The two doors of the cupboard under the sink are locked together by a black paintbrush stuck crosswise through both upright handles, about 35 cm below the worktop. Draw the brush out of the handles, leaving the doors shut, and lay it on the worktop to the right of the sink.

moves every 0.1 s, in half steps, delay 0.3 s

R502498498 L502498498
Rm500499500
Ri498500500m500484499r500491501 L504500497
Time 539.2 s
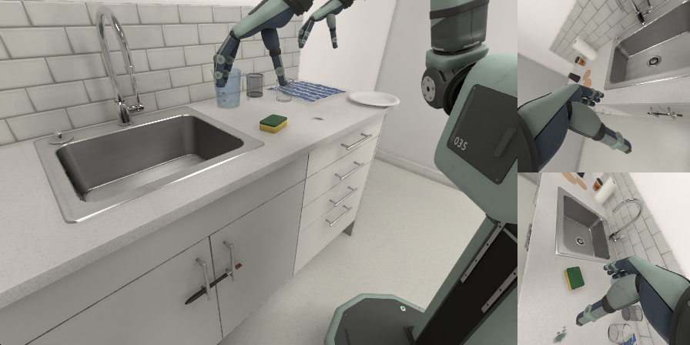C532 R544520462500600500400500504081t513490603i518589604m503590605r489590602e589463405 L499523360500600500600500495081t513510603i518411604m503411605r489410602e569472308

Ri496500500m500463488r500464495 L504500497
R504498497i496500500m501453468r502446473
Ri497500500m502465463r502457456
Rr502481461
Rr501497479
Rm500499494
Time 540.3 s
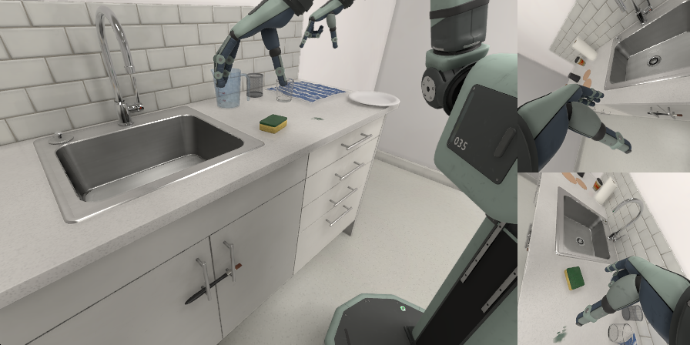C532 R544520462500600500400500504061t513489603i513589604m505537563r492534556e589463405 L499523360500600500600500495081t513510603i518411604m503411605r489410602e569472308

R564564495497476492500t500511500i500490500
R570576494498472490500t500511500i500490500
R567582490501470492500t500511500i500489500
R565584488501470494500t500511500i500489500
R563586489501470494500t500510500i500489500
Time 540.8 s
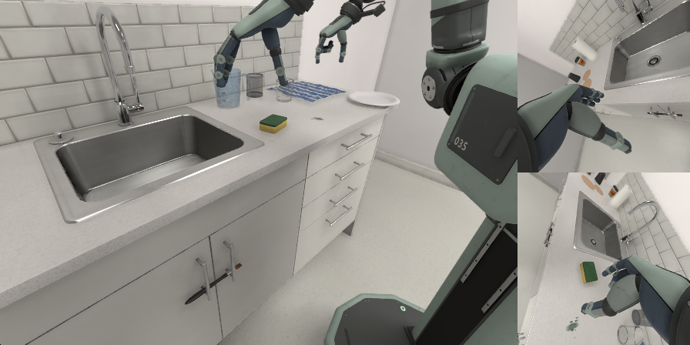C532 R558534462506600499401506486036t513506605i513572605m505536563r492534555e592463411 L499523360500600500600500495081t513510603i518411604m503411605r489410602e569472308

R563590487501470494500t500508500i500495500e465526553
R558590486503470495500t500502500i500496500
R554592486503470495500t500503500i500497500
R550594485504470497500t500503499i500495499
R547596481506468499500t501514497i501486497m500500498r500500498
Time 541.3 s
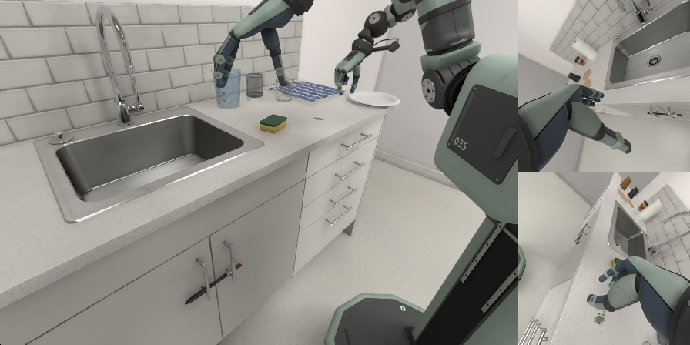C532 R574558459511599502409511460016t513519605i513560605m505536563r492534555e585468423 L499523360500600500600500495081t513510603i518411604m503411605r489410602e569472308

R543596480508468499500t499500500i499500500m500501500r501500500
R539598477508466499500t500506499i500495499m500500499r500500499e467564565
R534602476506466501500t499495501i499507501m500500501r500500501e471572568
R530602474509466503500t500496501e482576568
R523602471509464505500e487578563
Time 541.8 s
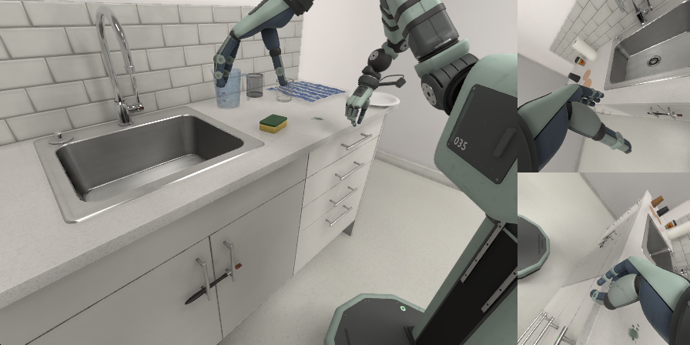C532 R586584455511599510424515436007t513525604i513553604m505537562r492534555e577481440 L499523360500600500600500495081t513510603i518411604m503411605r489410602e569472308

R519602468511464504500i500502501
R512602467511464506500
R504598467513464506500e489588539
R496594464514462508500e485586529
R489588461514464508500
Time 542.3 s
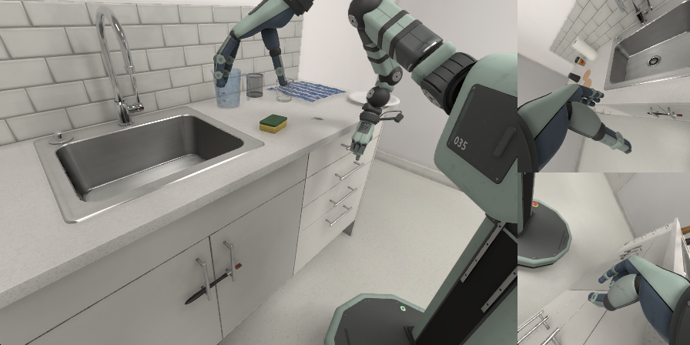C532 R591612448503598520447518417013t513521605i513557605m505537562r492534555e574502457 L499523360500600500600500495081t513510603i518411604m503411605r489410602e569472308

R483582460514466510500
R477580459514466510500
R470574459516464509500
R462568456516466511500
R455562455516466511500
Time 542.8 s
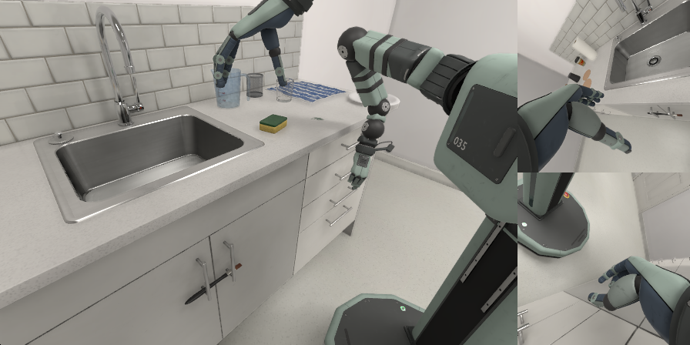C532 R586636439487594531474527407013t513521605i513557606m505536562r492534555e572523463 L499523360500600500600500495081t513510603i518411604m503411605r489410602e569472308

R452556456517468513500
R445550453519468513500
R441546452519468513500
R439538452519470513500
R437532452521470515500
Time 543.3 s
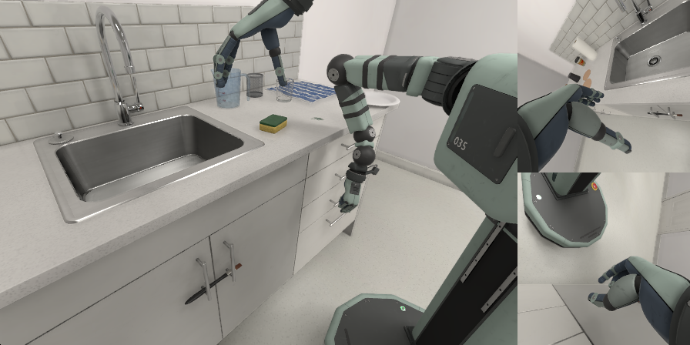C532 R575651430468587539496540408013t513521605i513557606m505537562r492534555e566537459 L499524360500600500600500495081t513510603i518411604m503411605r489410602e569472308

R431528453523470514500
R428522452523470514500
R426516452523472514500
R424510451523474514500e469506426
R422506451523474516500e474500432
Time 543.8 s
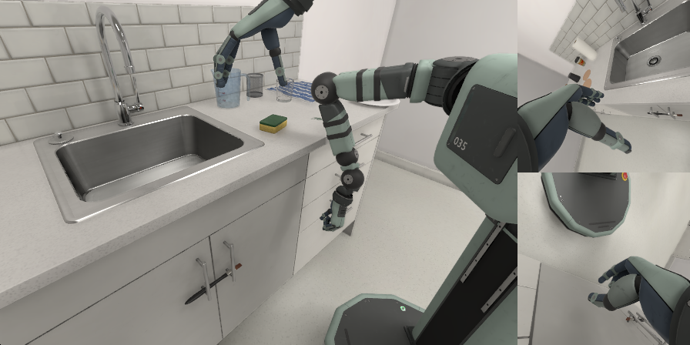C532 R554660416445572543515559421013t513521605i513557606m505536562r492534555e549548437 L499524360500600500600500495081t513510603i518411604m503411605r489410602e569472308

R422500449525474516500e480504432
R424496449525474516500e484506432
R422492447527474515500e486504433
R423488447527474515500e490506435
R423482447527476515500
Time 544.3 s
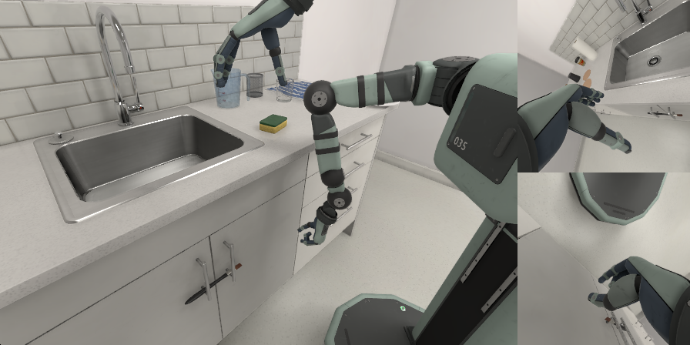C532 R532660402426553541522577440013t513521605i513557606m505537562r492534555e543549418 L499523360500600500600500495081t513510603i518411604m503411605r489410602e569472308

R425478446527476515500
R427476446527478517500
R433472445527478517500e503506438
R438470446527478515500
R450474458522482512500
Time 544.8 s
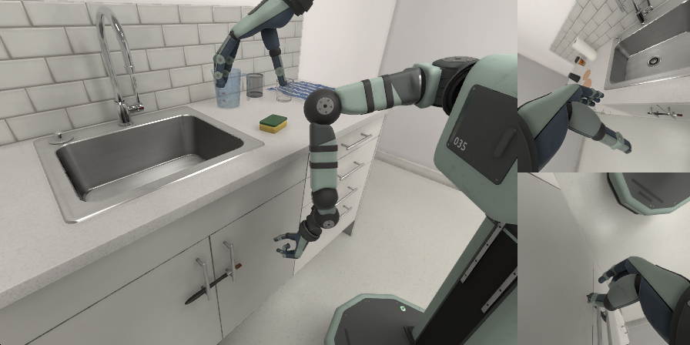C532 R512655388412532535520592466013t513521605i513557606m505536562r492534555e541549400 L499523360500600500600500495081t513510603i518411604m503411605r489410602e570472308

R466480469514488510500
R483488483507494505500
hold
hold
hold
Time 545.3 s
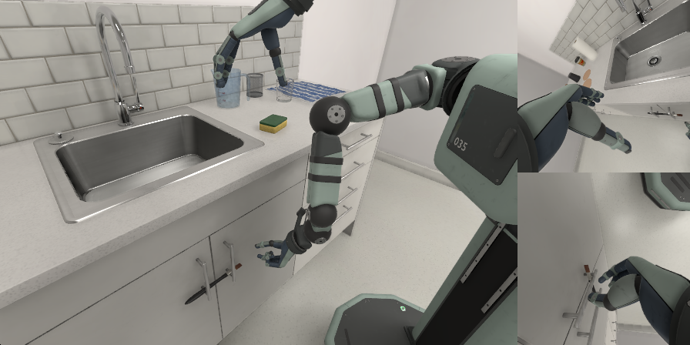C532 R500649378406519527515598484013t513521605i513557606m505536562r492534555e542550390 L499523360500600500600500495081t513510603i518411604m503411605r489410602e570472308

hold
hold
R504498501
hold
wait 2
R500504500 L502504500
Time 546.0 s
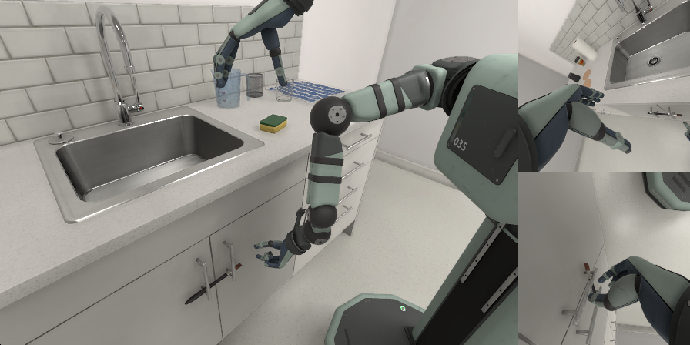C532 R500649378405519527515598484013t513521605i513557606m505537562r492534555e543550389 L499523360500600500600500495081t513510603i518411604m503411605r489410602e570472308

R502516500e500522502 L502516500e496520501
R502532500e500538502 L502532500e498536500
R502546500e502550500 L502546500e496546501
R500552500e504554497 L502552500e494546499
R502546500e502548498 L504546499e496544499
R502538500e500544498 L504540499e498544500
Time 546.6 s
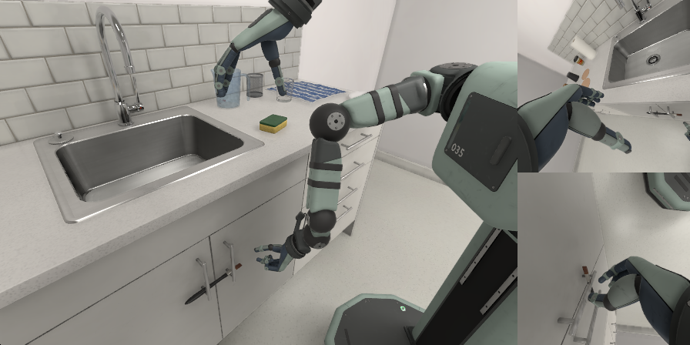C532 R500654378405519527515598484013t513521605i513557606m505536562r492534555e543554389 L499529360500600500600500495081t513510603i518411604m503411605r489410602e569475308

R502536500e500542500 L504538499e498544502
R502540500e500544500 L502540500e498544502
R502536500e500540500 L502534500e500542502
R502520500e498526502 L502520500e503536504
hold
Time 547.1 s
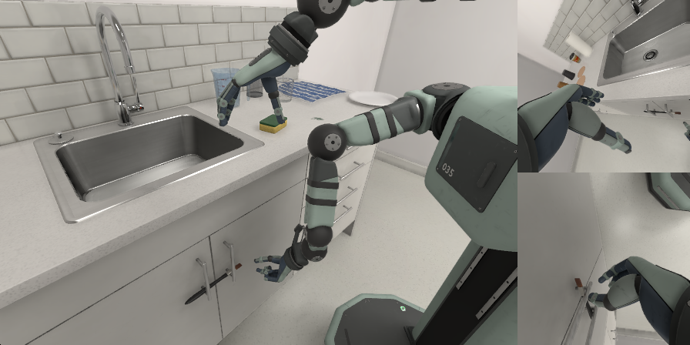C532 R500666378405519527515598484013t513521605i513557606m505536562r492534555e543566389 L499541360500600500600500495081t513510603i518411604m503411605r489410602e569487308

hold
hold
hold
hold
R490502502
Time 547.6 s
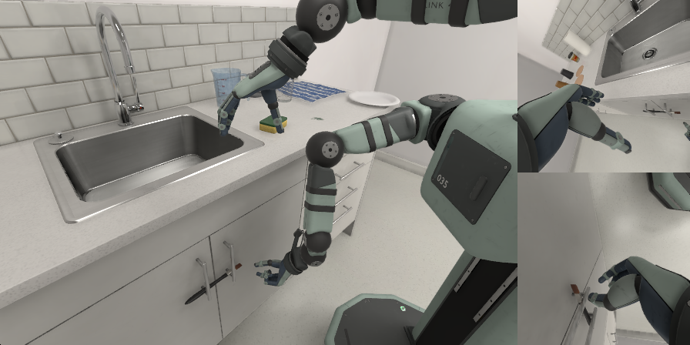C532 R500669378405519527515598484013t513521605i513557606m505537562r492534555e542571389 L499544360500600500600500495081t513510603i518411604m503411605r489410602e570493308

R478506504500500502500
R462512505
R450514507
R446514507
R450512507
R461510507
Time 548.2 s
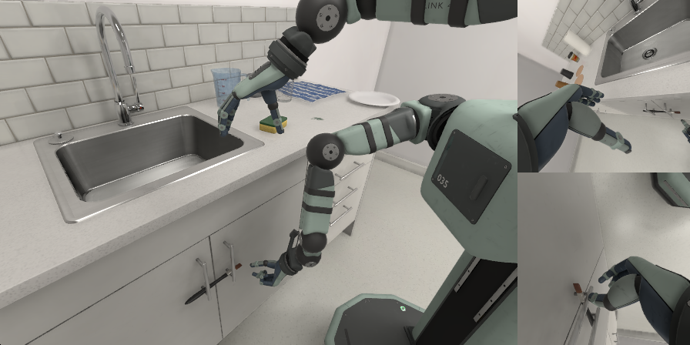C532 R494671379405518527514598484013t513521605i513557606m505537562r492534555e543573389 L499545360500600500600500495081t513510603i518411604m503411605r489410602e570493308

R469506508
R475502507
R483502505
R492500503
hold
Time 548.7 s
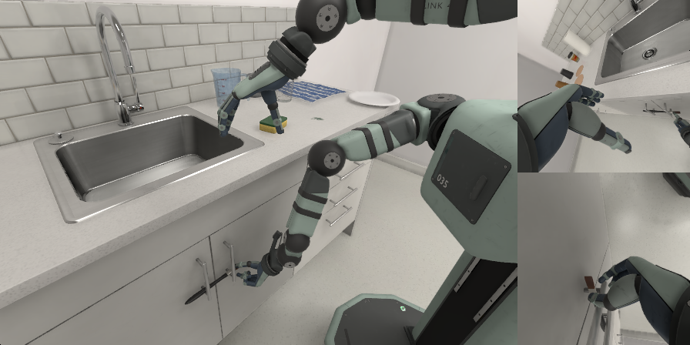C532 R483674381405518527514598484013t513521605i513557606m505537562r492534555e544577388 L499545360500600500600500495081t513510603i518411604m503411605r489410602e570493308

R500498500
Rt500503500i500497500
Rt500506500i500494500
Rt500506500i500494500
Rt500505500i500494500
Rt500505500i501494500
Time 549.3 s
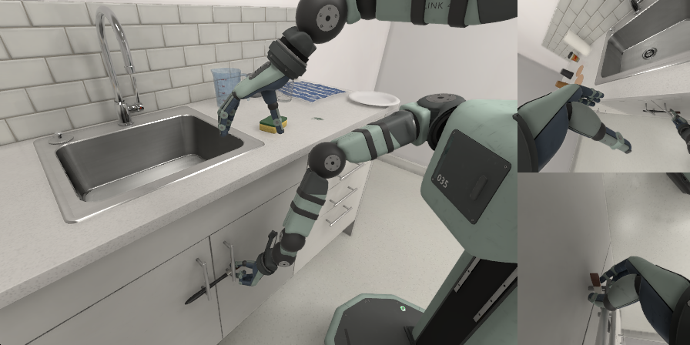C532 R481674382405518527514598484011t513522605i513556606m505536562r492534555e545578388 L499545360500600500600500495081t513510603i518411604m503411605r489410602e570493308

Rt500505500i501494500
Rt500505500i501493500
Rt500502499i500496499
Rt501506498i501494497m500500499r500500499
Rt501511496i502491496m500500497r500500498
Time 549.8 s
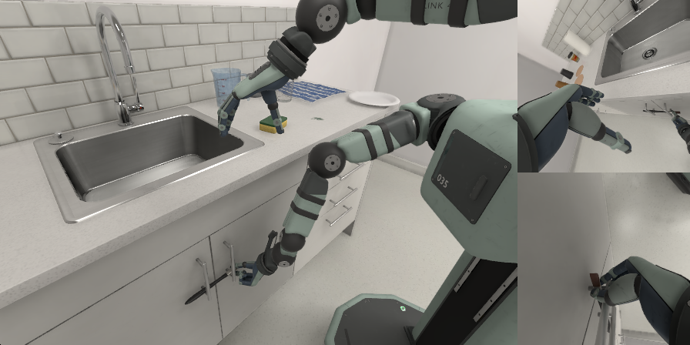C532 R481674382405518527514598484000t513530605i514547606m505536562r492534555e545578388 L499545360500600500600500495081t513510603i518411604m503411605r489410602e570493308

Rt501515495i501492496r500500497
Ri501493496m500500497
Rt501513495m500500497r500500498
Rt502513495r500500498
Rt502511496i502490495m500500497r500500498
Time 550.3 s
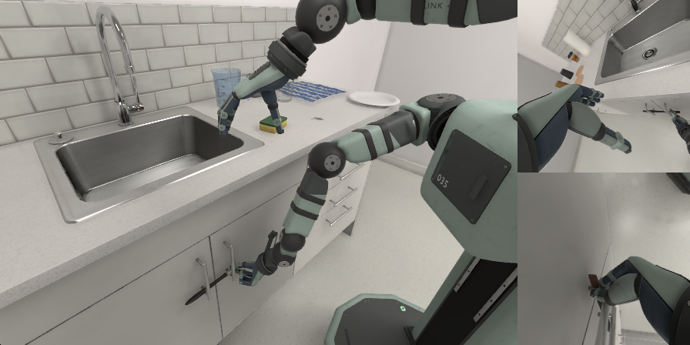C532 R481674382405518527514598484000t513529605i514543605m505537560r492534553e545578388 L499545360500600500600500495081t513510603i518411604m503411605r489410602e570493308

R504498501
R512498510t501510497i502490496m500500498r500500498
R524498522m500500498r500500498
R539498536
R553498547
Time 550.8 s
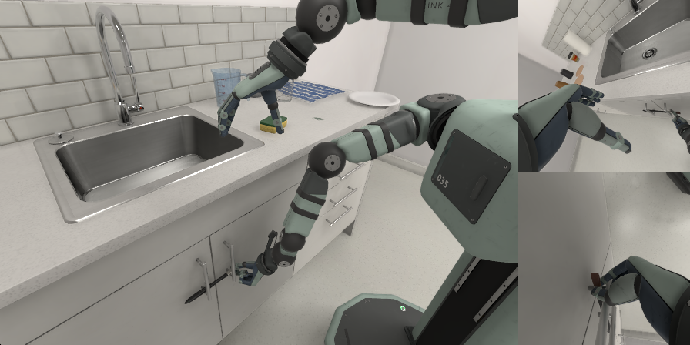C532 R481674382405518527514598484000t513531604i514546605m505537556r492534550e544577389 L499545360500600500600500495081t513510603i518411604m503411605r489410602e570493308

R559496557502500500500t501509497m500501498r500501499e492478512
R561496558
R561494556
R561496556i501491497r500501499
R560496554500502500500
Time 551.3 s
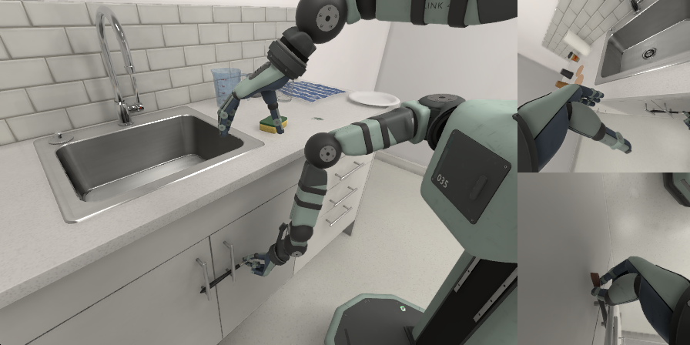C532 R493674393405518527514598485000t513531604i514546605m505537553r492534548e542571393 L499545360500600500600500495081t513510603i518411604m503411605r489410602e570493308

R560496554e499498506
R562496552498502500500e500500500
R567496547496504499500e500502510
R577496535487510496500e500502520
R585494519477514494500e499496516
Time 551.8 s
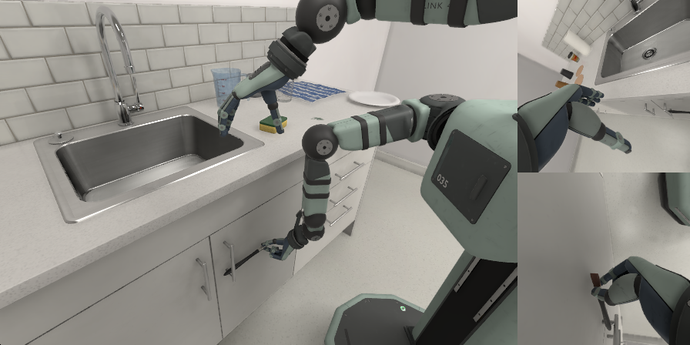C532 R507674406405518527514598485000t513531604i514546605m505538553r492536547e541570397 L499545360500600500600500495081t513510603i518411604m503411605r489410602e570493308

R579488500470514493500e498490500
R569480488468514489500e498482478
R553470476465514488500e497470462
R539460467465512486500e501466451
R527452459465508486500e500464455
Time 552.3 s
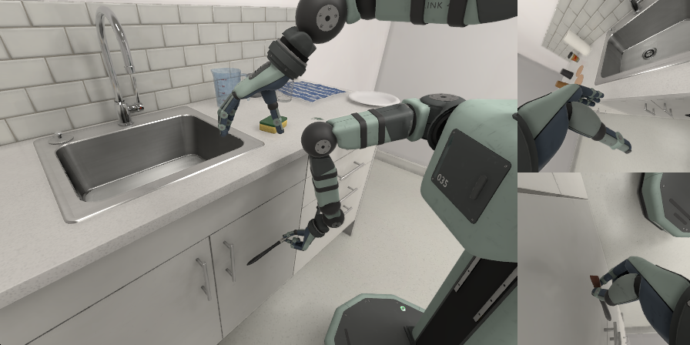C532 R527673413408526531516594469000t512531604i514546605m505538553r492536547e541569400 L499545360500600500600500495081t513510603i518411604m503411605r489410602e569493308

R516442452465506484500e499454482
R505430448463504484500e493442507
R496420444463502484500t503509497r500501500e496426521
R490412443463498484500e503410518
R488404443462496482500e512398510
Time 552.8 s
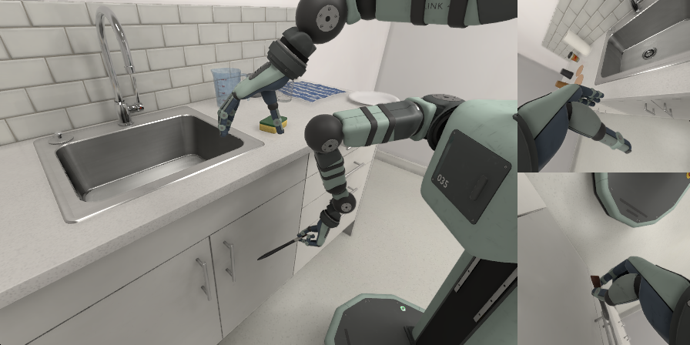C532 R538662403417550526525574438000t512531604i514546605m505538553r492536547e540556391 L499545360500600500600500495081t513510603i518411604m503411605r489410602e570493308

R487400451466494482500
R486396458469494483500
R488392468471492483500
R490388475471492485500
R496388487473490486500
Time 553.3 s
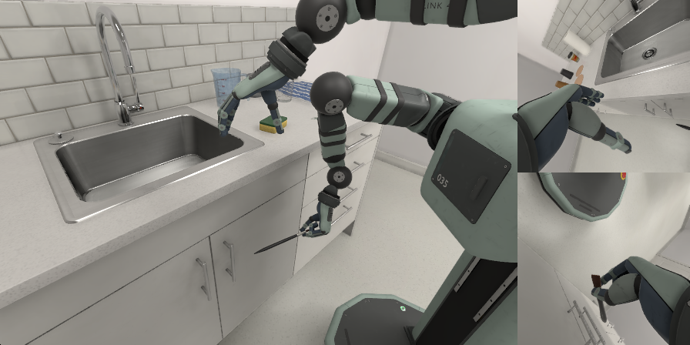C532 R535638389426567505537546419000t513531604i514546605m505538553r492536547e544529393 L499545360500600500600500495081t513510603i518411604m503411605r489410602e569493308

R502388500477490486500
R508390513479490487500
R515392526484492489500
R521398541486492492500
R526406554491494494500
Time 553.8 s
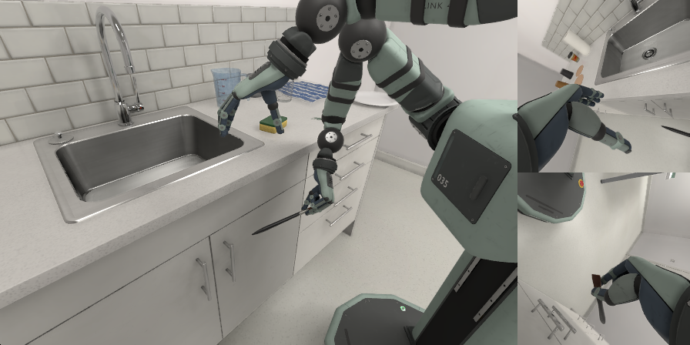C532 R534609385437575483548522415000t513531604i514546605m505538553r492536547e559504399 L499545360500600500600500495081t513510603i518411604m503411605r489410602e569493308

R530416566495496495500
R534428575
R537440583502498500500
R538450591506500501500
R535464595511502502500
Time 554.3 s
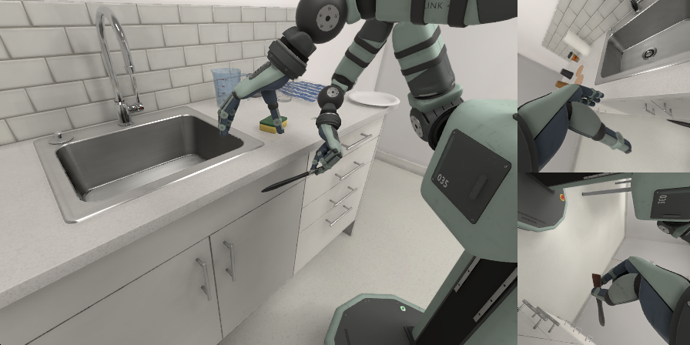C532 R540586397442577474553511416000t513531604i514546605m505538553r492536547e575491407 L499545360500600500600500495081t513510603i518411604m503411605r489410602e569493308

R534474598513506504500e530494529
R530484602515508505500e517500529
R526494603517510505500
R522506604521512506500
R518514602524512508500
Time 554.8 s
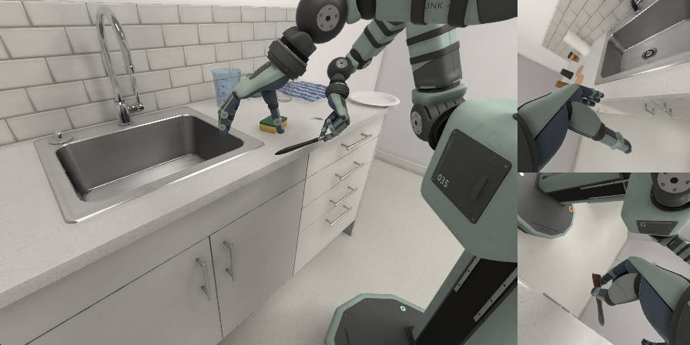C532 R550574425440578481551518416000t513531604i514546605m505538553r492536547e589486418 L499545360500600500600500495081t513510603i518411604m503411605r489410602e569493308

R511520596524514510500
R507524586522514510500e468522526
R503520562518512507500e465522518
R500514536511508504500e478514512
R501506516507504503500
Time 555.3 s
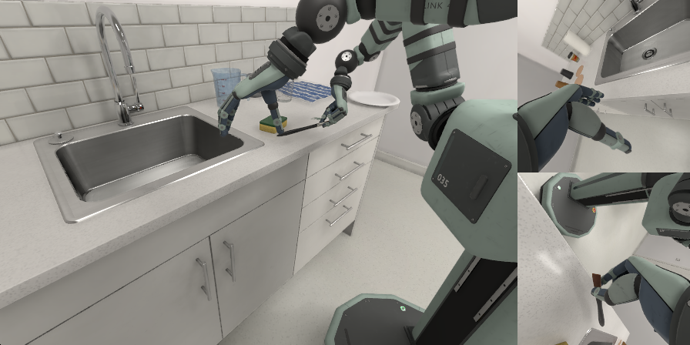C532 R554577450435576500541535416000t513531604i514546605m505538553r492536547e589488425 L499545360500600500600500495081t513510603i518411604m503411605r489410602e569493308

hold
hold
hold
hold
hold
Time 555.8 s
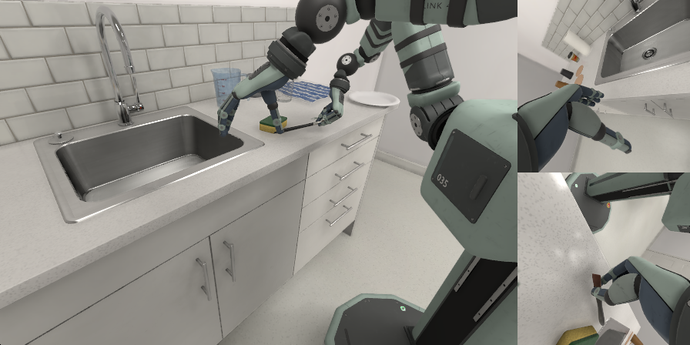C532 R554580461432573511534544417000t513531604i514546605m505538553r492536547e585491428 L499545360500600500600500495081t513510603i518411604m503411605r489410602e569493308

R501498496
R501498494
hold
hold
hold
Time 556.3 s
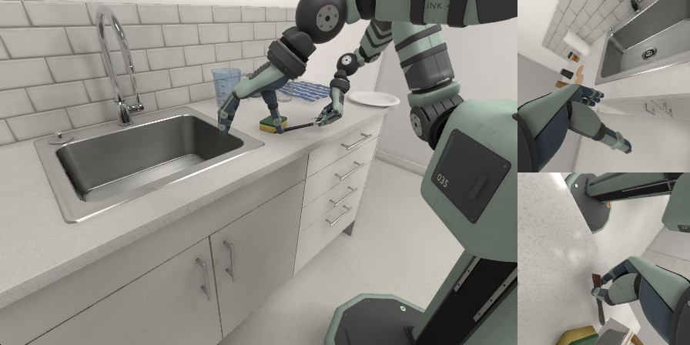C532 R554580460432573511534544417000t513531604i514546605m505538553r492536547e585491428 L499545360500600500600500495081t513510603i518411604m503411605r489410602e569493308

R502500498
R502504498
R502508498
R502510498
R502510498
R504510497
R504510497
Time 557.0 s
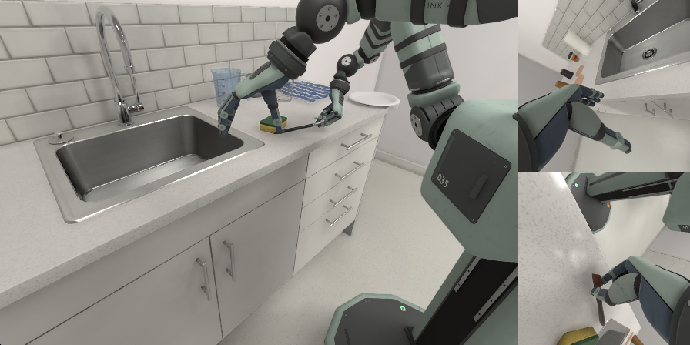C532 R554581460432572511534544417000t513531604i514546605m505538553r492536547e584492428 L499545360500600500600500495081t513510603i518411604m503411605r489410602e569493308

R502510498
R502510498
R502510500
R502498500
hold
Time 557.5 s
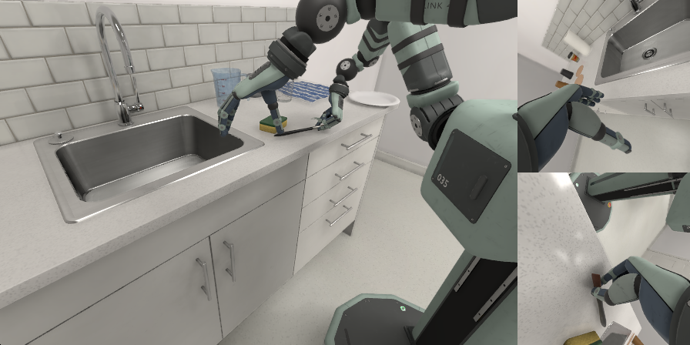C532 R554584460432572511534544417000t513531604i514545605m505538553r492536547e582493429 L499545360500600500600500495081t513510603i518411604m503411605r489410602e569493308

hold
R502498498
hold
hold
R502496498t501506499i501496499
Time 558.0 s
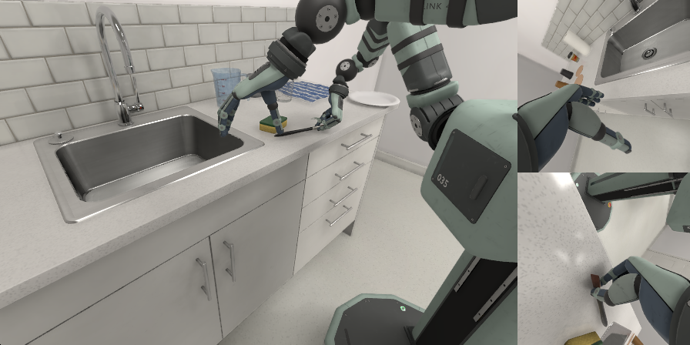C532 R554584460432572511534544417000t513530604i514545605m505538553r492536547e582493429 L499545360500600500600500495081t513510603i518411604m503411605r489410602e569493308

Rt499500500i499500500
R502494498t500499500i500501500
R502492498
R504488497t500499500i500501500
R505486493
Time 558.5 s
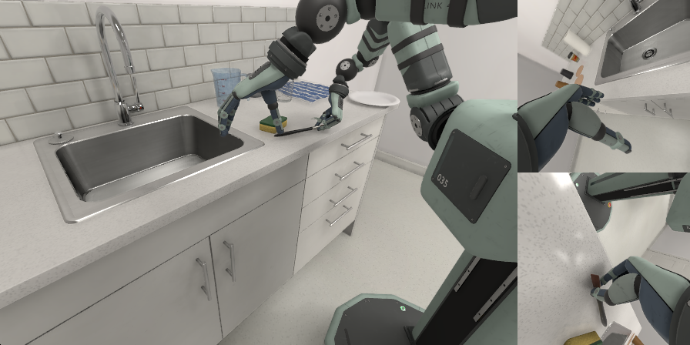C532 R554584460432573511534544417001t513529605i514546606m505538553r492536547e582493429 L499545360500600500600500495081t513510603i518411604m503411605r489410602e569493308

R506478487t500495500i499505500
R509468482t500492500i499510500m500500502r500499504
R517454479t500490500i499512500m500499506r500497505
R522442474t500489500i500513500m500499504r500498506
R525440471t500491500i500510500m500499506r500499504
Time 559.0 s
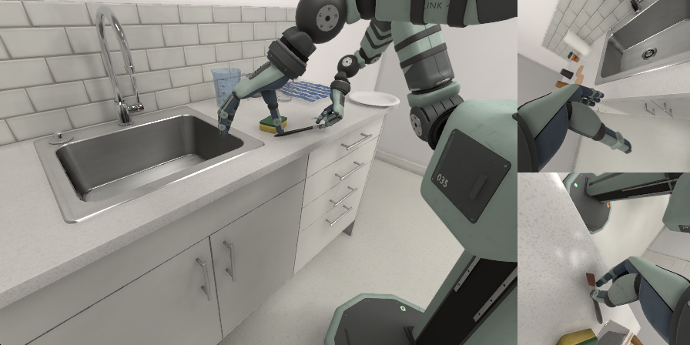C532 R555579458432573511534544417007t513524605i513551605m505538553r492536548e585490425 L499545360500600500600500495081t513510603i518411604m503411605r489410602e569493308

R524444473t500495500m500500505r500500503
R517458481r500500502
R512472486
R507486493m500500501
hold
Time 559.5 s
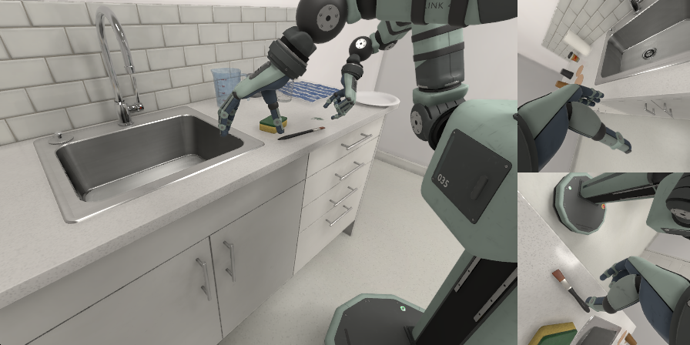C532 R560566452432573511534545417025t513513605i513565605m505536561r492534554e592485416 L499545360500600500600500495081t513510603i518411604m503411605r489410602e569493308

hold
hold
hold
hold
hold
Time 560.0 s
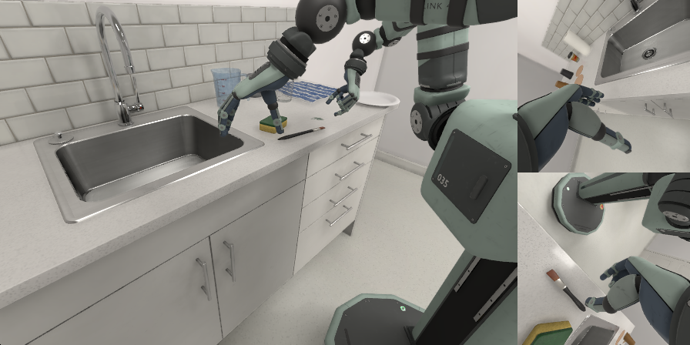C532 R561564451432573511534544417025t513513605i513565605m505537562r492534555e595484414 L499545360500600500600500495081t513510603i518411604m503411605r489410602e569493308

hold
hold
hold
R502498498
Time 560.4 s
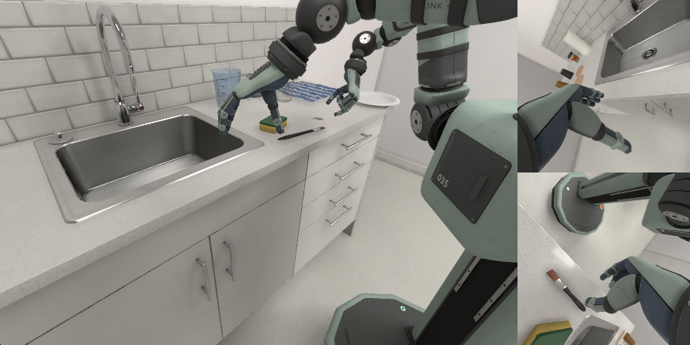C532 R561564451432573511534544417025t513513605i513565605m505537562r492534555e595484414 L499545360500600500600500495081t513510603i518411604m503411605r489410602e569493308

done
